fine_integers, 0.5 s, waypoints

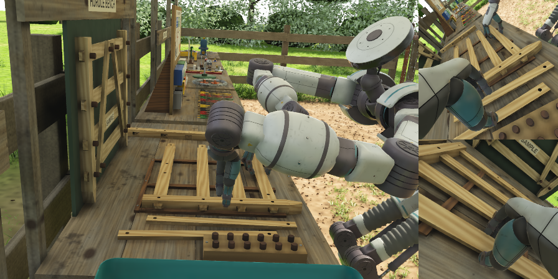R 585 75 31, 1 -1 -100, 100 0 1, 39, tips 21 26 153, 30 85 155, 6 85 155. L 747 544 137, 0 0 -100, 1 100 0, 42, tips 21 -27 153, 30 -90 154, 6 -89 154. Base. Camera 834 1541 588, -3 -96 -29, -100 2 5
58461,7522,3131,22061,22156,-19,3852,2056,2621,15326,2983,8490,15450,577,8535,15454,74721,54444,13663,-138,-31403,11,4240,2127,-2670,15320,3001,-8958,15444,555,-8942,15446,0,0,0

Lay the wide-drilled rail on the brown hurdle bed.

58469,7526,3122,22032,22191,1,4069,2056,2514,15325,2979,8635,15448,566,8673,15454,74732,54527,13606,-136,-31405,29,4260,2089,-2679,15312,2999,-8971,15416,556,-8960,15452,4,21,6
